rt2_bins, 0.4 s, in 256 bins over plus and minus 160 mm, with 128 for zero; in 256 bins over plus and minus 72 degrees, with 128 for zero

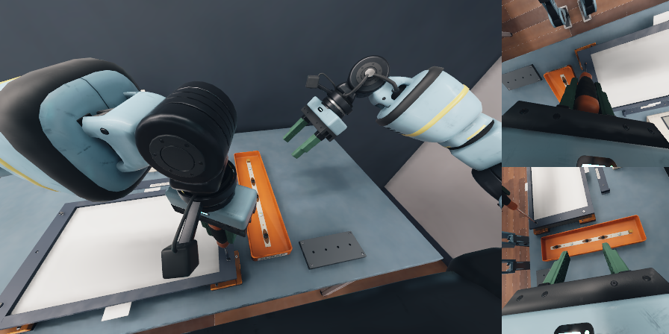R 521 -190 214, 1 65 -76, 100 0 1, 62. L 321 13 197, 1 0 -100, 51 86 0, 29. Base. Head -10 45. Camera 183 -15 490, 70 -13 -70, -18 -98 0

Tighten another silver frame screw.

0 128 128 128 128 128 128 112 127 128 136 128 128 125 254 128 128 128 128 128
